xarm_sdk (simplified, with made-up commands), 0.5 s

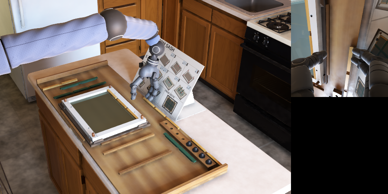R 895 -115 53, -33 2 -94, 94 -4 -33, 75, tips 0 -49 176, 15 48 178, -15 48 178. Base. Camera -60 -1521 1150, 48 69 -54, 82 -57 1
arm.set_servo_cartesian([895.0, -114.5, 53.4, -160.9, -0.3, 87.7])
arm.set_gripper_position(418)
arm.move_thumb(0.0, -49.4, 176.4)
arm.move_index(15.2, 47.8, 178.0)
arm.move_middle(-15.2, 48.0, 178.2)
base.move(0.0, 0.0, 0.0)

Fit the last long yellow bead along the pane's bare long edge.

arm.set_servo_cartesian([866.2, -114.1, 53.5, -160.8, -0.3, 87.7])
arm.move_thumb(0.0, -49.5, 176.3)
arm.move_index(15.2, 47.7, 178.5)
arm.move_middle(-15.2, 47.9, 178.3)
